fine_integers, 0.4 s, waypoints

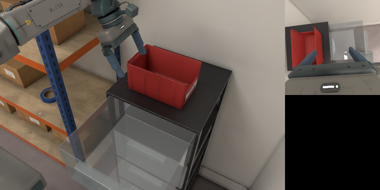R 357 519 444, 43 5 -90, 0 -100 -5, 110. Camera 682 24 876, -36 62 -69, 86 51 1
35664,51888,44355,-30178,158,-6783,11000

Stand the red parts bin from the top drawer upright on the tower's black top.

35697,51159,44950,-30221,159,-6758,11000
